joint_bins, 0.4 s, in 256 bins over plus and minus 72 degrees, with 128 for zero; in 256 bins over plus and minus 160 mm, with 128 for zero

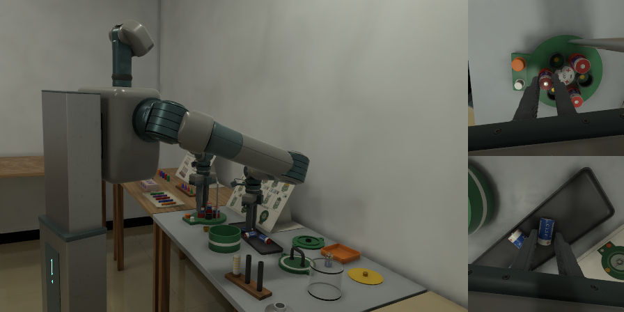R joints 69 30 -94 96 -110 78 -42, 581 -127 783, 0 0 -100, 93 37 0, 34. L joints 87 31 -116 109 78 -66 -9, 533 145 820, -1 1 -100, 100 0 -1, 25. Torso joints 747. Base. Camera -546 -1138 1348, 70 70 -16, 71 -70 4

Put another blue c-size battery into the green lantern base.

128 128 128 127 128 128 128 67 128 128 128 128 128 128 128 0 128 128 128 128
